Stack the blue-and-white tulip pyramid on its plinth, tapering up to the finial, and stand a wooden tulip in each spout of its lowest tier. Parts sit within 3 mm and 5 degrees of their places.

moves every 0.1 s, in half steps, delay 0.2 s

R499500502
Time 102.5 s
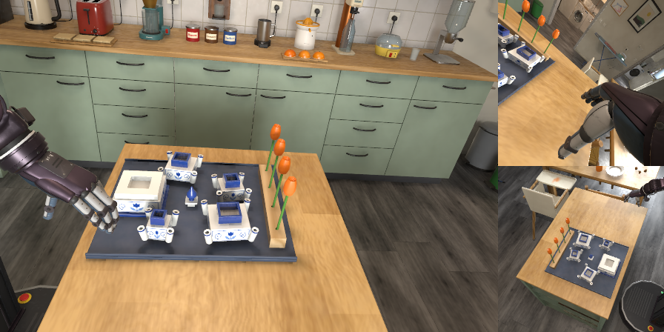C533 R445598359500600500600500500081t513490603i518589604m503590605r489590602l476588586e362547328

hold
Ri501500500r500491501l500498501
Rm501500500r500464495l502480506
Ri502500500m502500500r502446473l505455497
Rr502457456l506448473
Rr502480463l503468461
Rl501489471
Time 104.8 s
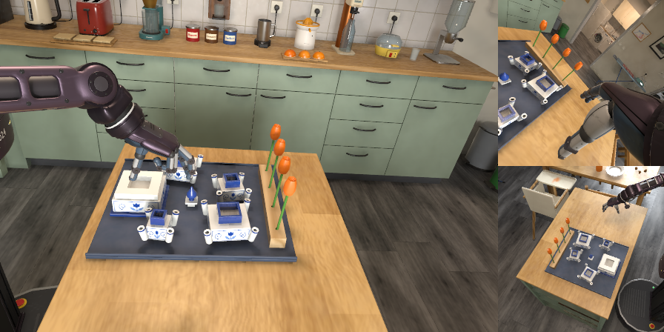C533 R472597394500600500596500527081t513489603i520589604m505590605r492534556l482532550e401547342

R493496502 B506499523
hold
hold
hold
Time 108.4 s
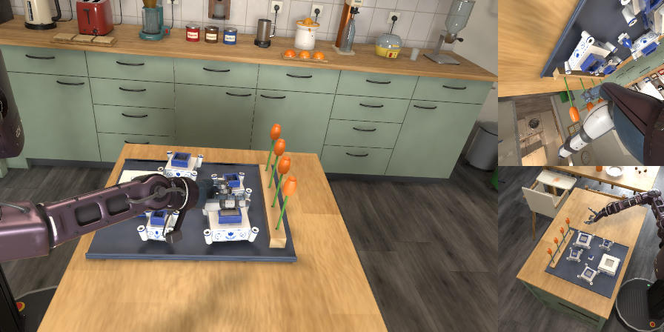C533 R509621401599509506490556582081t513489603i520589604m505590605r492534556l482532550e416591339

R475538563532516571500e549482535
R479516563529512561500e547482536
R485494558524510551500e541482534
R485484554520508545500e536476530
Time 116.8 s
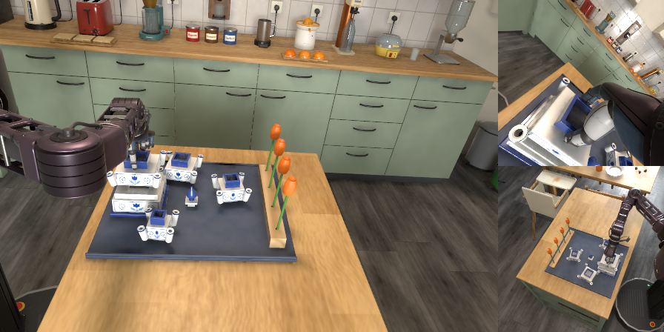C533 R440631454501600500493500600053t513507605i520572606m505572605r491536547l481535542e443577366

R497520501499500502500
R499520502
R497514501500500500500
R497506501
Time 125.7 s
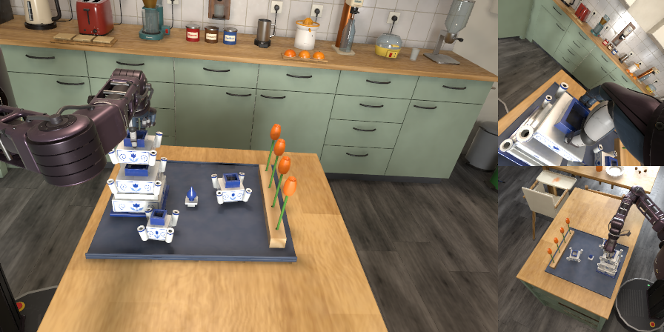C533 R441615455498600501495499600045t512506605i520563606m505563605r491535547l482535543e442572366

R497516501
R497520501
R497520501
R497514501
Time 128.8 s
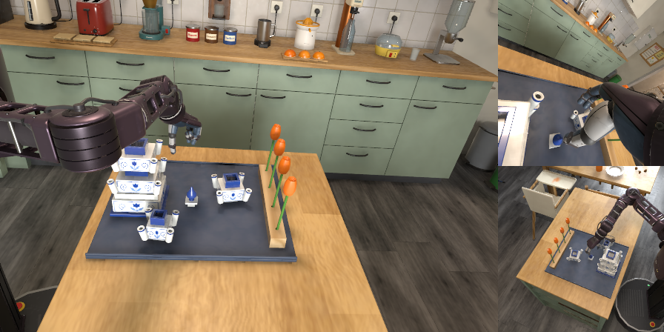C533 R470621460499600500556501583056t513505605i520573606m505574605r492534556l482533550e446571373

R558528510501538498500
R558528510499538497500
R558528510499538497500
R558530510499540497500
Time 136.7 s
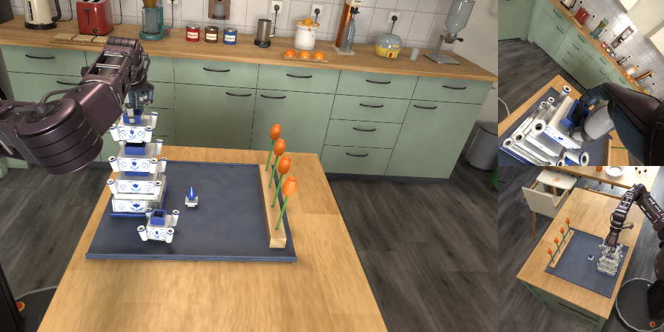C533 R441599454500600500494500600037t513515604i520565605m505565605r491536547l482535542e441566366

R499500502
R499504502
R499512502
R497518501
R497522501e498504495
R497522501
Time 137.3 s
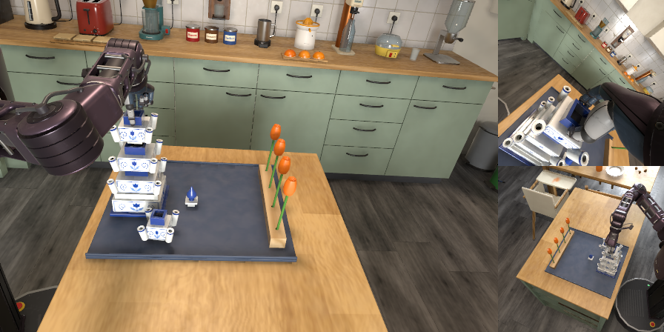C533 R441601454500600500494500600037t513515604i520565605m505565605r491536547l482535542e441567366

R497514501
R497506501
hold
hold
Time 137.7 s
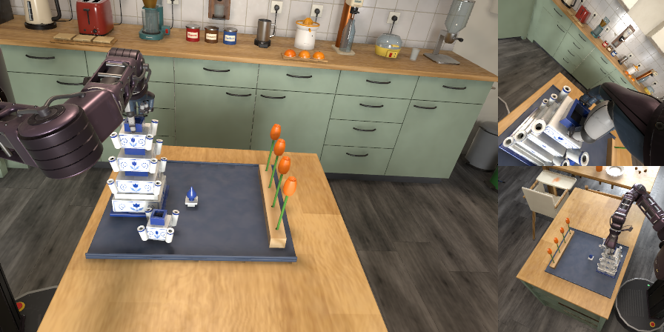C533 R441605454500600500494500600037t513515604i520564605m505565605r491536547l482535542e441568365

Rt501511498i499494499m500494499
Rt500499500i500499500m500499500
Rt500498500i500502500m500502500
R497500501t500496500i500504500m500504500
Rt500492500i500508500m500508500r500500501l500500501
Rt500493500r500498505l500498504
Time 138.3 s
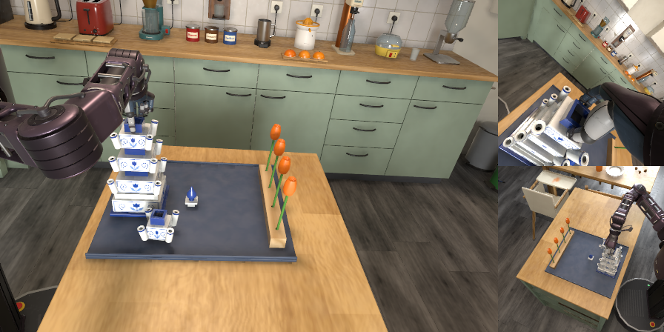C533 R441605454500600500494500600041t513513604i520566605m505566605r491536547l482535542e441568365

Rt500496500i500503500m500503500r500499504l500499503
Rr501498504l501498505
R499486502i500499500m500499500r500500504l500500503
R499464502t500501500r500500504
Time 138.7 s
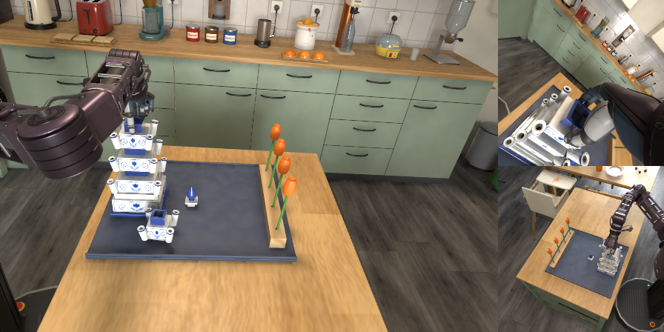C533 R441605454500600500494500600054t513506604i520573605m505573605r491534551l481534545e441568365

R495450492t500504500i500498500m500499500l501500502
R487450472500502500500t500511500i500495500m500496500r500500501l501499501
R485466441500504500500t500505500i500497500m500498500r500500501l501499501
R488486415500504500500t500499500i500499500l500500501
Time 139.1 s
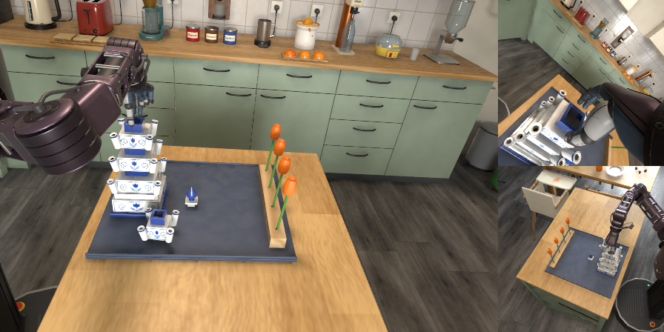C533 R440598453500600500494500600050t513508604i520571605m505572605r491534555l482533549e440566365

R498516406500504500500i500501500l500500501
R511550417500504500500
R524574432498504499500
R539584444498504499500
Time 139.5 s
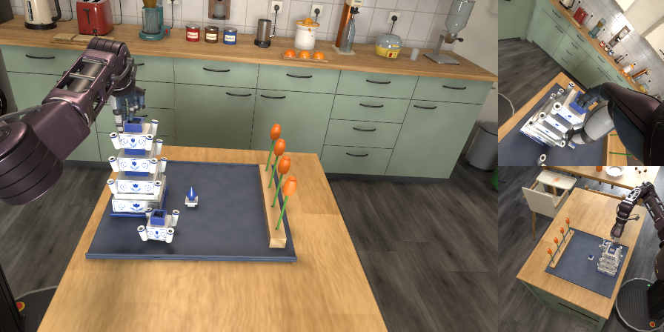C533 R439598436500600501497499600047t513510604i520569605m505570605r492534556l482533550e432570352

R546590455498504499500
R549598465498504499500
R550598473498504499500
R554598479500504500500
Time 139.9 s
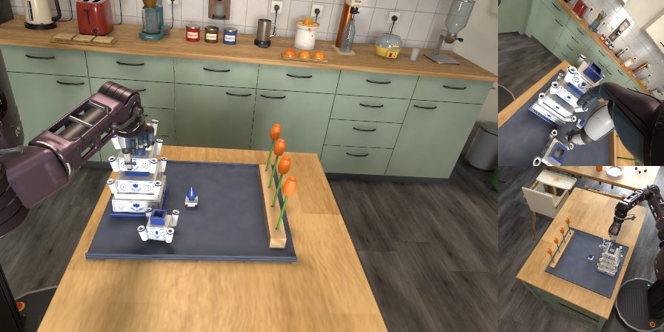C533 R447615425500600500500500600048t513510604i520569605m505570605r492534556l482533550e423579343

R550594484
R540588489499502497500
R525568494499502497500
R511536498
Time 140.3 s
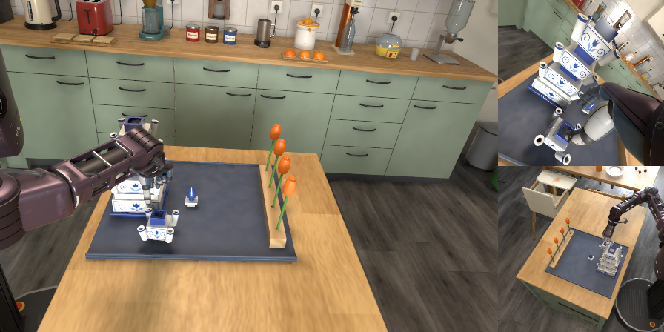C533 R458634421499600500502500600048t513509604i520569605m505570605r492534556l482533550e423584343

R504512501
hold
Re503492499
R497498501
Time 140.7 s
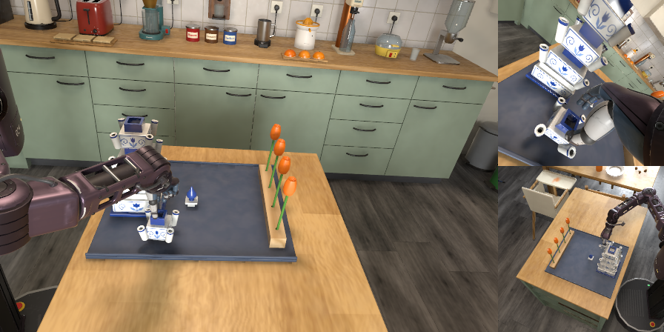C533 R460641421500600500502500600048t513509604i520569605m505570605r492534556l482533550e425586344

hold
hold
R499518502
R499536502t500504500i500495500m500495500
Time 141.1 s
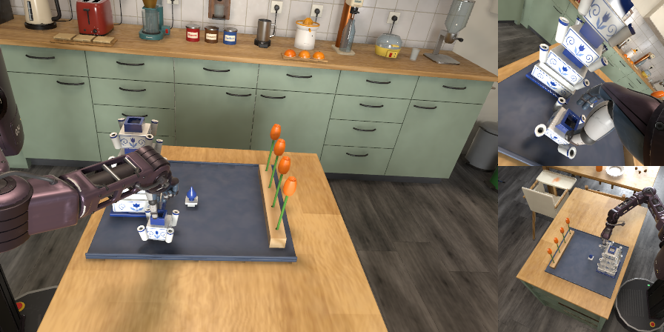C533 R460641420500600500502500600048t513509604i520569605m505570605r492534556l482533550e425585344

R497544501
R497534501t500503500i500499500m500499500
R497520501t500510499i499496500m500497499r500500499l500500499
Rt500504500i500498500m500498500l501500500
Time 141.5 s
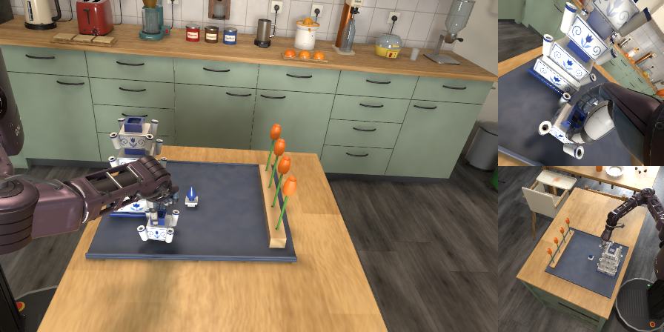C533 R460648420500600500502500600041t513512605i520565605m505566605r492534556l482533550e426586345

Rt500509498i500494499m500494499r500500498l500500498
R499500502t500498500i500495500m500496500r500500501l500500501
Ri500498500m500496500r500500501
Rt500503500m500499500r500500501l500500501
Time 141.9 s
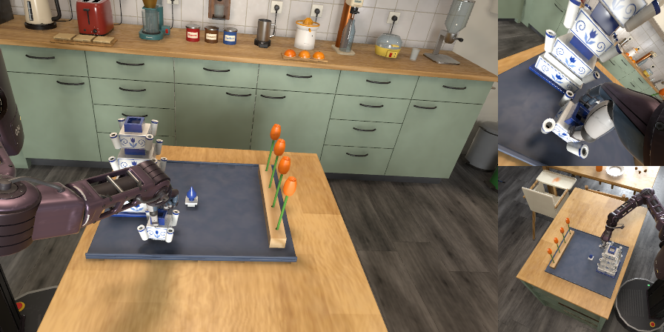C533 R460649420500600500502500600032t513518604i520562605m505563605r492534554l482533549e426587345

Rt501513498i499496499m500496499r500500498l500500498
Rt502521495i499491498m500492498l501500498
Rt502521494i499490497m500491497r500500497l501500498
R499498502t501521494i499488497m499489496l501501498
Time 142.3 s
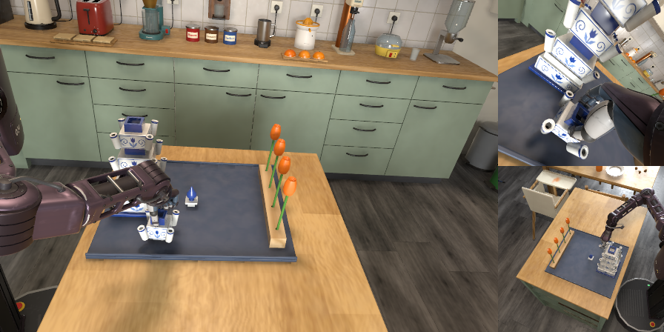C533 R460649420500600500502500600030t513518604i520561605m505561605r492534554l482533549e426587345

R499494502r500500498
R499486502m499489497r500500498l500500498
R497470501t502521494m500490497r500500498l500500498
R497458501
R497466501i499489498r500500498l500500498
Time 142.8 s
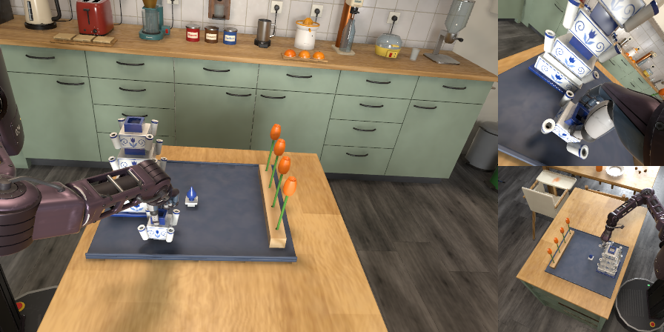C533 R460648420500600500502500600029t512519604i520560605m505560604r492534552l482534546e426586345

R499480504
hold
Rr500501498l500501499
hold
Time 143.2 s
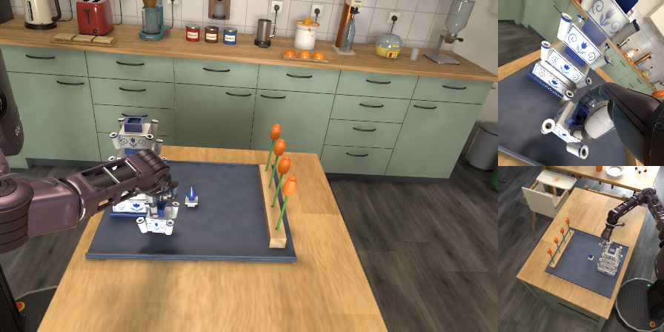C533 R460643420500600500502500600029t512519604i520560605m505560605r492534549l482534544e425585344

hold
R481456506
R462414510500498500500
R450388514
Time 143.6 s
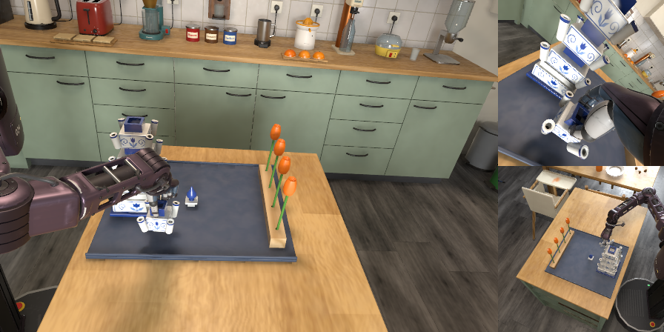C533 R460642421500600500502500600029t512519604i520560605m505560605r492535548l482534543e425585344

R452388517499496502500
R456386520
R460388522
R464388523500498500500e510464512
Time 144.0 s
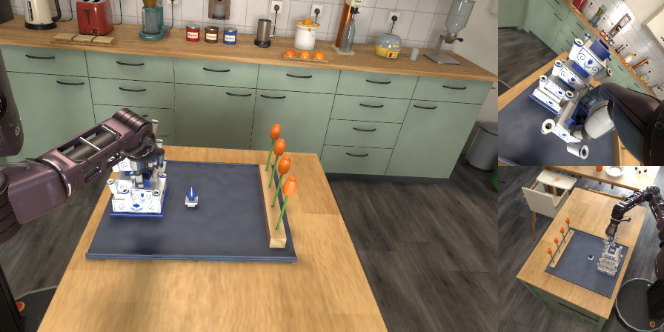C533 R451621423500600500501500600029t512519604i520560605m505560605r492535548l482534543e422582342

R466392524
R468398529499496502500
R467410537499496502500
R470422559499496502500
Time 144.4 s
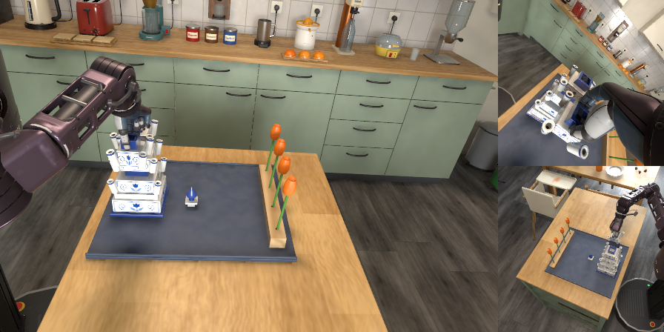C533 R444599427501600500500500600029t512519604i520560605m505560605r492535548l482534543e424575344

R471432579500494500500
R484448596499494502500e551442576
R498466599501494503500e544448578
R507492581502496501500
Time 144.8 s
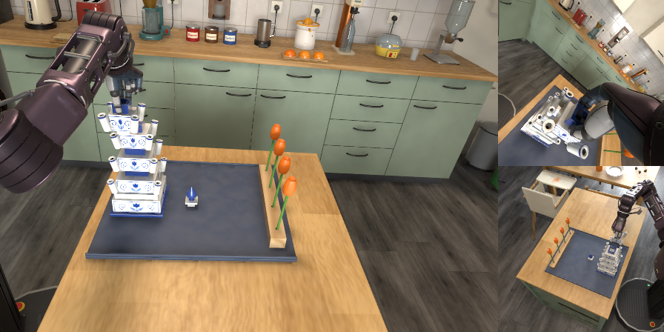C533 R439584439500600500496500600029t512519604i520560605m505560605r492535548l482534543e432566354

R509512557
R506518530
R502510511
hold
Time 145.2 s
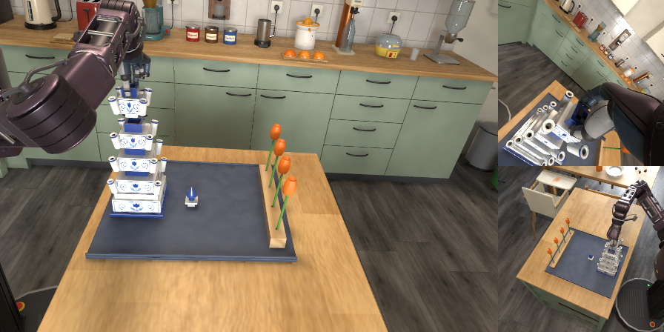C533 R440583453499600500494500600029t512519604i520560605m505560605r492535548l482534543e439559367

hold
hold
R497502501
R497506501
R497512501
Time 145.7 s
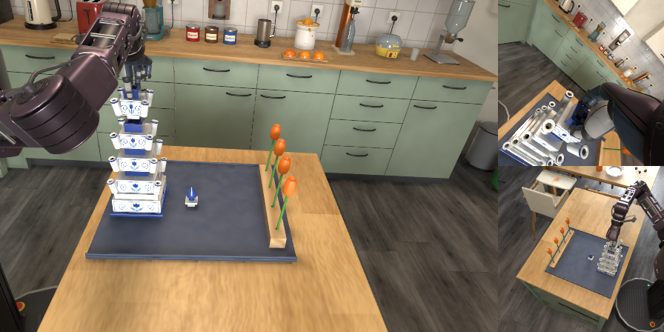C533 R440584454499600500494500600029t512519604i520560605m505560605r492535548l482534543e440559368

R497518501
R497522501
R497524501
R497516503
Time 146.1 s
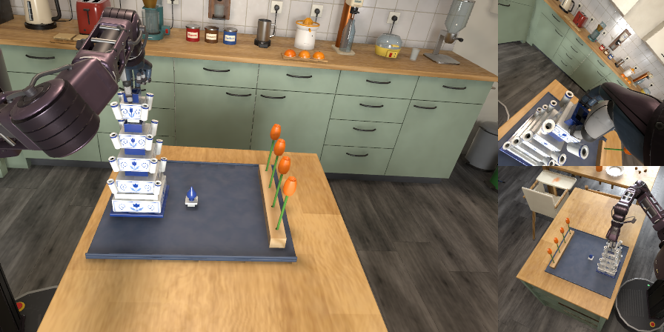C533 R440587454499600500494500600029t512519604i520560605m505560605r492535548l482534543e440560367

R499508504
hold
hold
Rt501511498i500495499m500495499r500501500
Rt500499500i500499500m500499500r500500499
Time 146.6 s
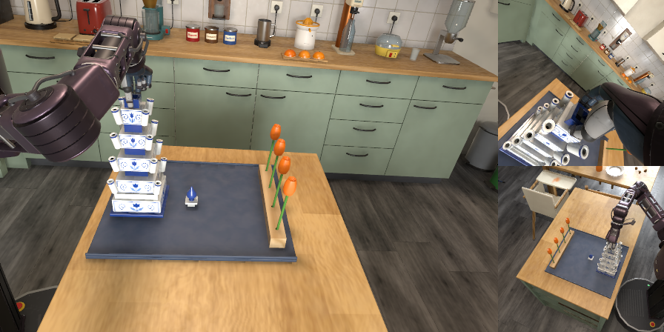C533 R440590454499600500494500600030t513518604i520560605m505561605r492535548l482534543e440562367

R497498501t500498500i500502500m500502500r500499500
Rt500496500i500504500m500504500r500499500
Rt500494500i500507500m500507500r500500502l500500501
Rt500494500r500499503l500499503
Rt500496500m500503500r500500506
Rt500499500i500501500l501499505
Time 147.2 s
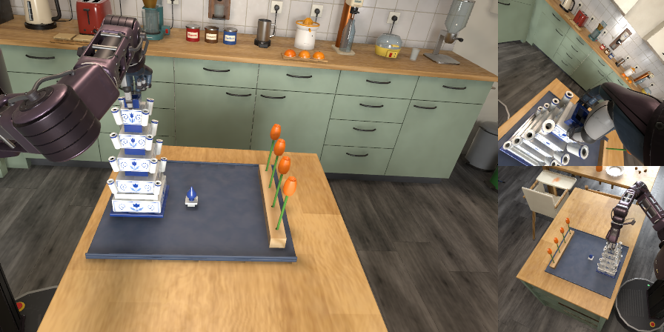C533 R440590454499600500494500600040t512513604i520566605m505566605r492534548l482534544e440562367

R499488502r500500503
R499466502r500500502
R510452502t500501500r500500502
R531452503l500500501
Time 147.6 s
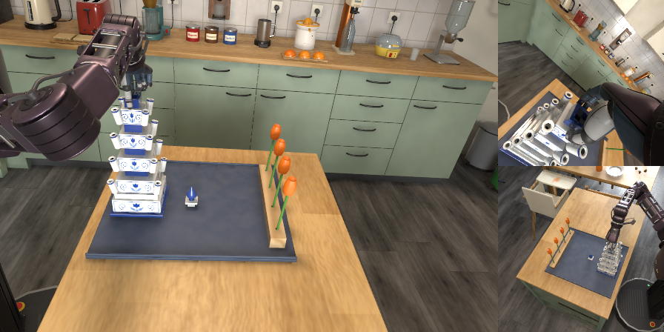C533 R440588454499600500494500600044t512511604i520568605m505568605r492534554l482533549e440561367

R557474501
R576508502e512508515
R580542501
R568566501
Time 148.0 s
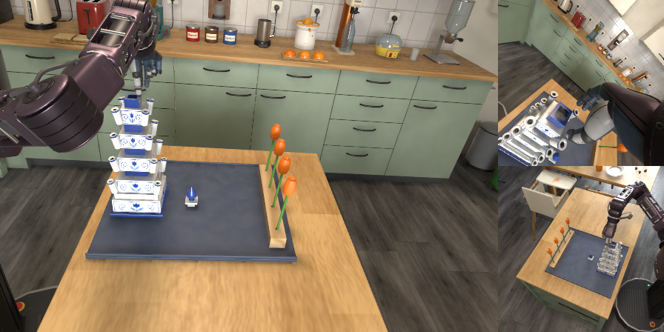C533 R448581454499600500494500600044t512511604i520568605m505568605r492534555l482533550e441559369

R551584499
R540596500499500497500
R533604501e508540496
R532610501
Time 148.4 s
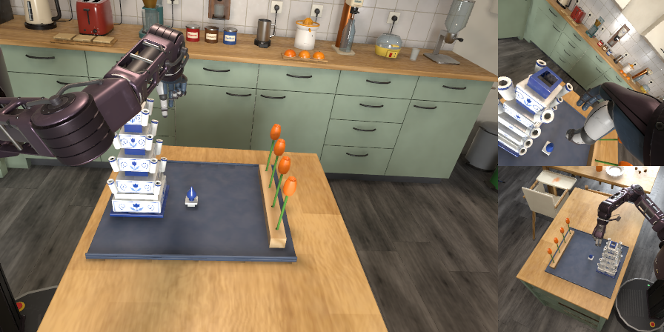C533 R461595454499600500494500600044t512511604i520568605m505568605r492534555l482533550e443565371

R532610501
R532610501
R532608501
R532606501
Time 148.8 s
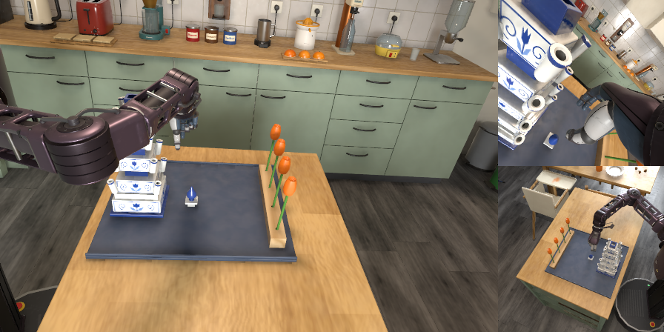C533 R468617454499600500493500600044t512511604i520568605m505568605r492534555l482533550e445574371

R527602501e508542513
R521594501e507536515
R513572500
R504538499
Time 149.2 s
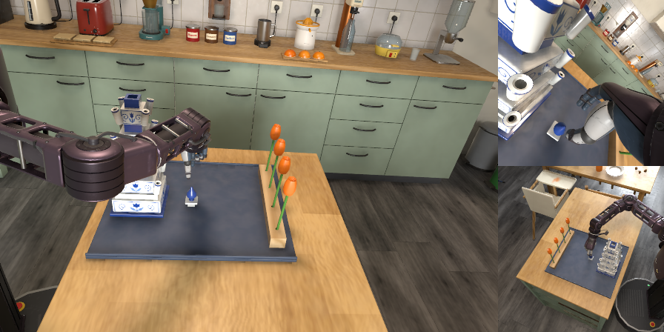C533 R474638454499600500493500600044t512511604i520568605m505568605r492534555l482533550e447584373

R500512500
hold
hold
hold
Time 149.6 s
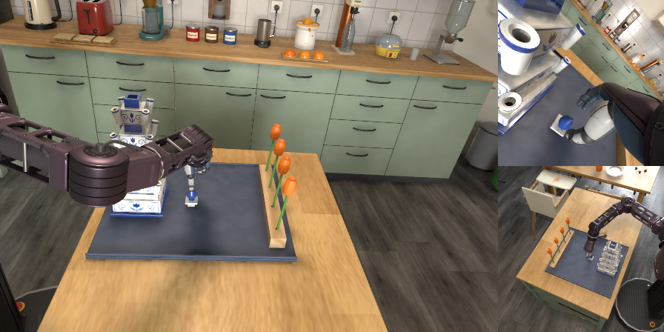C533 R476645454500600500493500600044t512511604i520568605m505568605r492534555l482533550e448588375

R497524501
R497548501501500498500t500505500i500495500m500495500
R496556501
R497544501t500505500i500495500
R497526501i500499500m500499500
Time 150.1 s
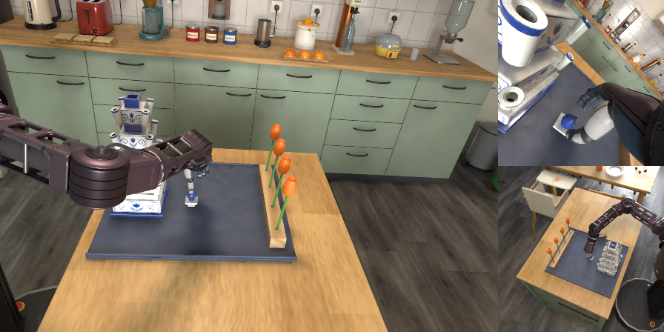C533 R476650454500600500493500600042t512512604i520567605m505567605r492534555l482533550e448590375

Rt501508499i500496499m500497499r500500499l500500499
Rt500502500i500498500m500499500r499500500l500499500
Rt501507498i500495499m500496499r500500498l500500499
Rt500503501i500496501m500497501r500500501l500500501
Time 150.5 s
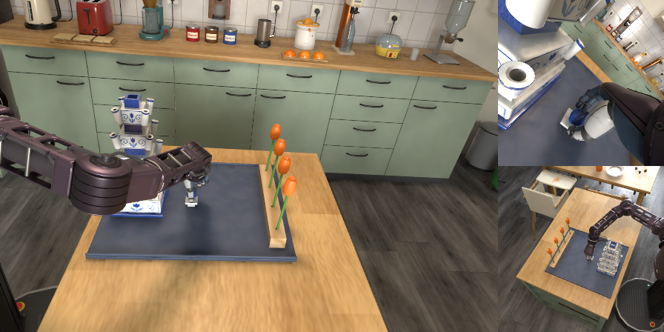C533 R476656454500600500493500600032t513518604i520562605m505562605r492534555l482533550e448594376

Rm500496501
Rt499496501i500501500m500497501r500500501
Rm500495500
Rm500494500
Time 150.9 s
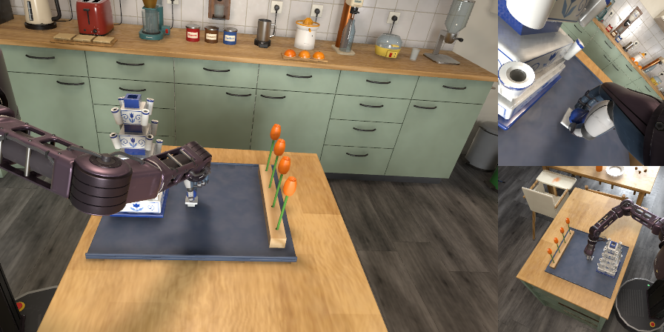C533 R476656454500600500493500600024t513522605i520558606m505559605r492534555l482533550e448594376

Rm500494500
Rt500505499i500499500m500499499
Rt501512497i500496499m500498498r500500498l500500498
Rt501514497i499495499m500497498l501500498
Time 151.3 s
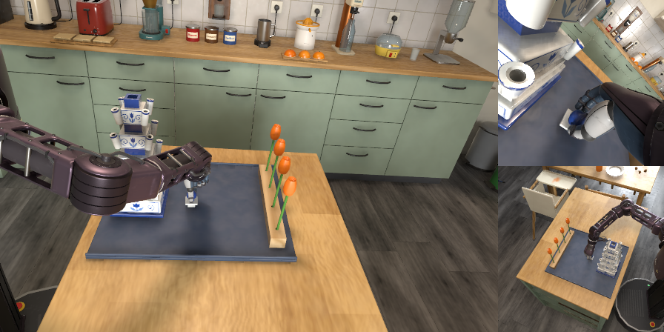C533 R476656454500600500493500600026t512518605i520559605m505554606r492534556l482533550e448594376

Rt501510498m500494498r500500497
R497494501t500509498m500492497l501500498
R497486501t500510498i500496500m499491497r500500498
R497468501r500500498l500500498
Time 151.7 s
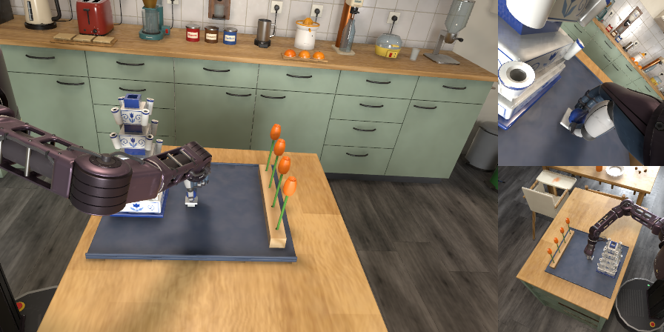C533 R476656454500600500493500600022t513522604i520557605m505556606r492534554l482533549e448594376

R497458501i500496499r500500498l500500498
R497466501m500493497r500500498
R499482502
Rt500511497i499498499r500500498l500501498
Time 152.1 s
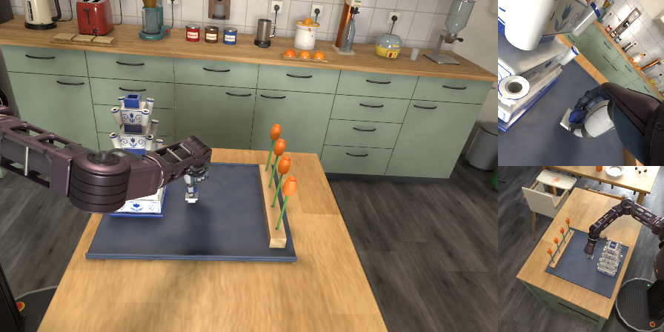C533 R476651454500600500493500600021t513522604i520556605m504555605r492534551l482533546e448592375

R497498501
hold
Rt499511497r500501499l500501499
R497498501
